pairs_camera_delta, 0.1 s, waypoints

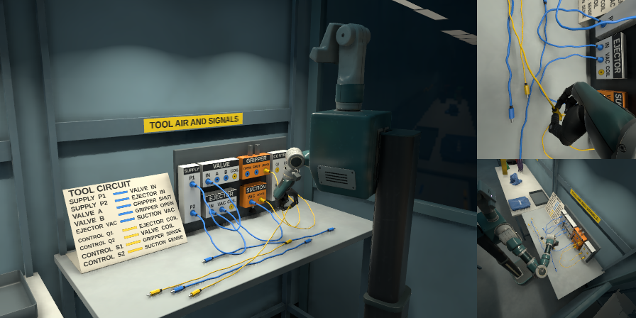R 215 206 1602, 44 82 36, -90 41 17, 3, tips 18 34 107, 18 58 109, 7 45 63, -10 42 56, -22 42 51. Base. Camera 661, 1 -98 -21

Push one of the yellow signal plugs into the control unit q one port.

position x=+14 y=-35 z=+54 rotation rx=+0.1 ry=-11.8 rz=-5.0 grip=-3 thumb thumb_x=+2 thumb_y=+20 thumb_z=-12 index index_x=+4 index_y=-20 index_z=-14 middle middle_x=+0 middle_y=+0 middle_z=+0 ring ring_x=+0 ring_y=+1 ring_z=+0 little little_x=+0 little_y=+0 little_z=+0 | base forward=+0 left=+0 turn_left=+0.0
